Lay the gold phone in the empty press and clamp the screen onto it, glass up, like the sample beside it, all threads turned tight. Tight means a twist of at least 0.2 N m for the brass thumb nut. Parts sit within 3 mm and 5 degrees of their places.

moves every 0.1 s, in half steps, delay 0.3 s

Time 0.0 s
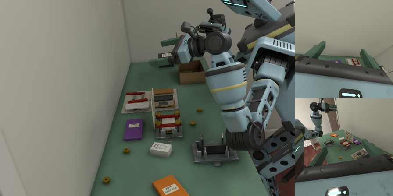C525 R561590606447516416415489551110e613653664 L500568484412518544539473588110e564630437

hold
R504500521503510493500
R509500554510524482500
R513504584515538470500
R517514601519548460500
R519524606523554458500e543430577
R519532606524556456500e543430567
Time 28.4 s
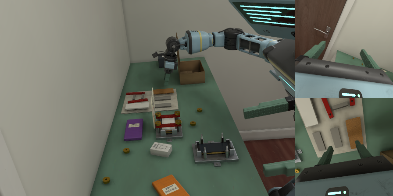C525 R508651607477597500503501600070e598596601 L537568346402518510504473596110e613630325

R499516497
hold
hold
R496512505
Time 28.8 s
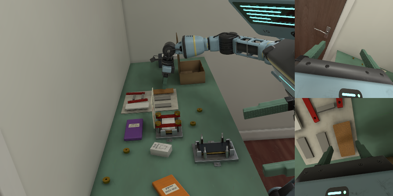C525 R505660615479598500503500600070e592599598 L536568346402518510504473596110e613630325

R494524508501500498500
R493532506
R494532504
R496524500
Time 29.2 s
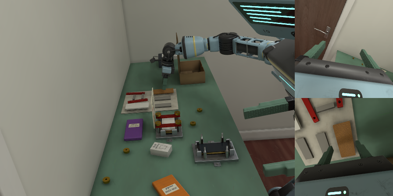C525 R505661615479598501503500600070e592600597 L537568346402518510504473596110e613630325

R497514501500500500484
hold
hold
hold
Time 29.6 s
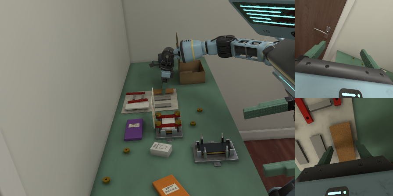C525 R504667616480598501503500600070e589602596 L536568346402518510504473596110e613630325

hold
hold
R501456498
R503418493
R513424460e527460518
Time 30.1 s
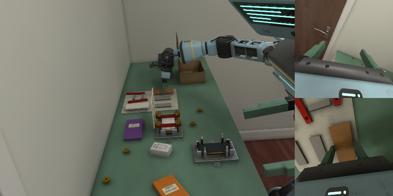C525 R504668616480598501503500600057e589603595 L537568346402518510504473596110e613630325

R525458423
R530476400
R535484384
R537488374
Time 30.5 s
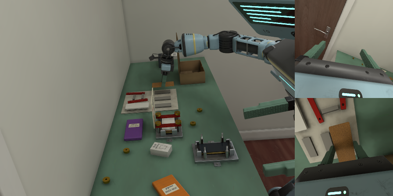C525 R505655610480598501503500600057e592597598 L537568346402518510504473596110e613630325

R538492373
R538494373e497488501
R538496373
R537496370498498499500
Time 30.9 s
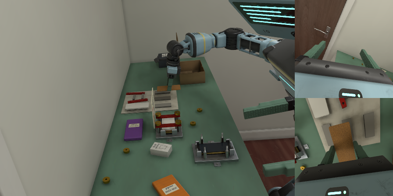C525 R513651585480598501503499600057e599595602 L537568346402518510504473596110e613630325

R537498370
R538498373
R538498373e452488470
R538498373498500499500e446482459
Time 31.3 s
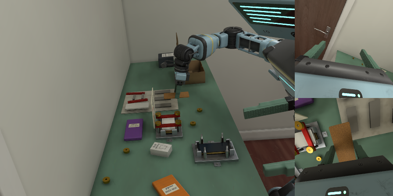C525 R521650558480598501503500600057e598593601 L537568346402518510504473596110e613630325

R538500373e437482449
R538500373e432486440
R538500373e430488430
R538500373e430486420
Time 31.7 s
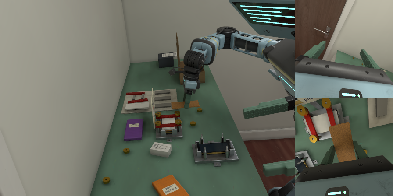C525 R530650530480598500503500600057e587591594 L537568346402518510504473596110e613630325

R540502373e432490411
R540502373498500499500e436492400
R538504373e442490392
R536508378
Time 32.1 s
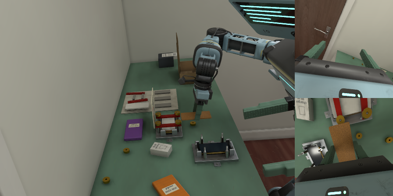C525 R538650503481598500503500600057e572588579 L536568346402518509504473596110e613630325

R535514384
R524530419
R511548465
R502544496
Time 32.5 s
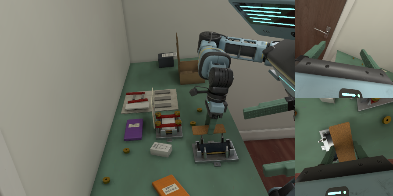C525 R546651476481598500503500600057e559586556 L536568346402518509504473596110e613630325

hold
hold
hold
R500500500
